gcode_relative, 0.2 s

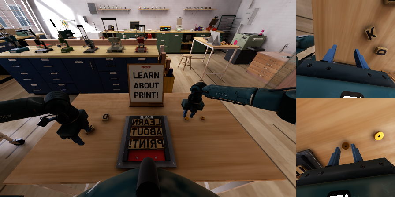R 532 -258 38, 0 0 -100, -6 -100 0, 35. L 351 294 108, 0 0 -100, 100 2 0, 55. Base. Head 0 40. Camera 114 0 534, 77 0 -64, 0 -100 0

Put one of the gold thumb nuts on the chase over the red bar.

T1 G91 G1 X-1.0 Y1.0 Z-7.8
